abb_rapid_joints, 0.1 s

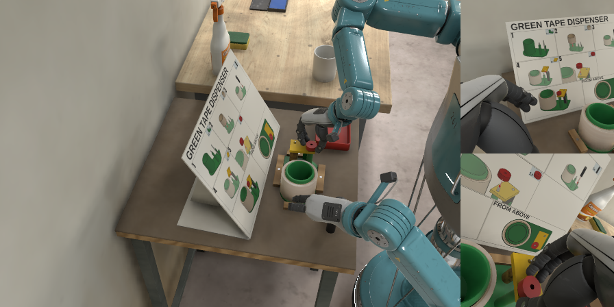R joints 107 15 -110 109 71 -99 143, 459 -95 107, 0 0 -100, 66 -75 0, 29, tips 15 24 124, 24 68 126, 7 69 125. L joints 35 38 -11 119 68 -81 40, 475 163 177, -12 -61 -78, -98 20 0, 96, tips 15 12 123, 21 -106 124, 4 -106 125. Torso joints 312. Base. Camera 653 776 989, 2 -69 -72, -100 0 -3
T_ROB_R: MoveAbsJ [107.3,14.6,-110.4,109.1,71.3,-99.4,143.1], vmax, fine, tool0;
T_ROB_R: g_MoveTo 29.5;
T_ROB_R: Set_thumb [15.3,23.9,124.5];
T_ROB_R: Set_index [24.1,67.6,125.9];
T_ROB_R: Set_middle [6.8,69.3,125.3];
T_ROB_L: MoveAbsJ [35.2,37.5,-10.9,119.0,67.7,-81.1,40.2], vmax, fine, tool0;
T_ROB_L: g_MoveTo 96.0;
T_ROB_L: Set_thumb [15.4,11.8,123.1];
T_ROB_L: Set_index [21.0,-105.6,124.2];
T_ROB_L: Set_middle [4.1,-106.2,125.3];
Set_torso [312.2];
Set_base [0.0,0.0,0.0];

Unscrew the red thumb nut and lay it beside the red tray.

T_ROB_R: g_MoveTo 20.1;
T_ROB_R: Set_thumb [15.3,28.9,124.5];
T_ROB_R: Set_index [24.1,60.6,125.9];
T_ROB_R: Set_middle [6.8,64.3,125.3];
T_ROB_L: Set_thumb [15.5,12.0,123.0];
T_ROB_L: Set_index [20.8,-105.2,124.3];
T_ROB_L: Set_middle [4.0,-106.4,125.3];
